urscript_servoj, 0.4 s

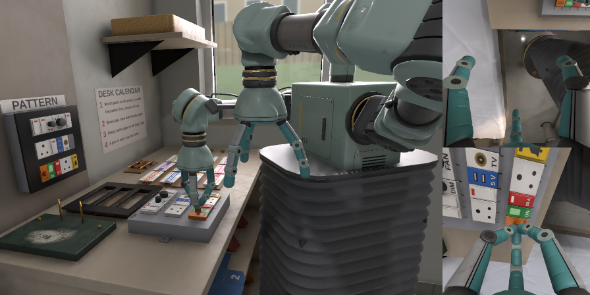R joints 89 10 -82 99 -132 121 98, 448 24 87, 0 0 -100, -63 77 0, 0, tips 0 -6 147, 7 5 147, -7 4 147. L joints 121 50 -92 125 -102 119 -55, 360 222 228, 0 0 -100, 0 -100 0, 142, tips 0 82 147, 71 -41 147, -71 -41 147. Torso joints 244. Base. Camera 558 696 398, -25 -94 -24, -96 26 -3
servoj([1.5540, 0.1761, -1.4303, 1.7215, -2.2985, 2.1126, 1.7021]) # right
rq_move(255) # right
set_thumb([0.000, -0.006, 0.147]) # right
set_index([0.007, 0.005, 0.147]) # right
set_middle([-0.007, 0.004, 0.147]) # right
servoj([2.1127, 0.8804, -1.6103, 2.1730, -1.7777, 2.0780, -0.9598]) # left
rq_move(0) # left
set_thumb([0.000, 0.082, 0.147]) # left
set_index([0.071, -0.041, 0.147]) # left
set_middle([-0.071, -0.041, 0.147]) # left
set_torso([0.244])
set_base([0.000, 0.000, 0.0000])

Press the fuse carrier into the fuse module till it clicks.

servoj([1.5076, 0.1788, -1.4520, 1.7242, -2.3273, 2.0777, 1.7171]) # right
rq_move(243) # right
set_thumb([0.000, 0.014, 0.135]) # right
set_index([-0.015, -0.009, 0.129]) # right
set_middle([0.016, -0.009, 0.129]) # right
servoj([2.1118, 0.8797, -1.6120, 2.1698, -1.7788, 2.0778, -0.9627]) # left
set_base([0.000, 0.000, -0.0001])
